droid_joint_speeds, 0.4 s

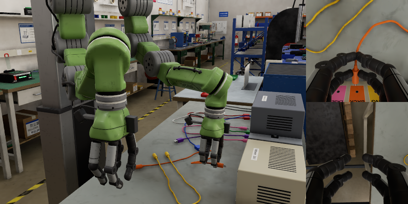R joints 41 -23 69 70 68 -156 -64, 361 -442 190, 0 0 -100, 0 100 0, 19, tips 19 -17 146, 18 17 147, -18 17 147, -18 -17 147. L joints -33 4 52 35 39 -114 -20, 473 -65 75, -4 0 -100, 2 100 0, 0, tips 19 3 146, 18 -7 145, -18 -13 145, -18 8 144. Torso joints 800. Base. Camera 657 -895 487, -40 88 -25, 91 41 -2

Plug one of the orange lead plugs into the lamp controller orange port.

[0.00, -0.01, 0.00, 0.00, 0.00, 0.00, 0.00, 0.85, 0.000, 0.000, 0.000, 0.000, 0.000, 0.000, 0.000, 0.000, 0.000, 0.000, 0.000, 0.000, 0.07, 0.36, -0.35, -0.19, -0.12, 0.25, -0.18, 1.00, 0.000, 0.000, 0.000, 0.000, 0.000, 0.000, 0.000, 0.000, 0.000, 0.000, 0.000, 0.000, 0.000, 0.000, 0.000, 0.000]
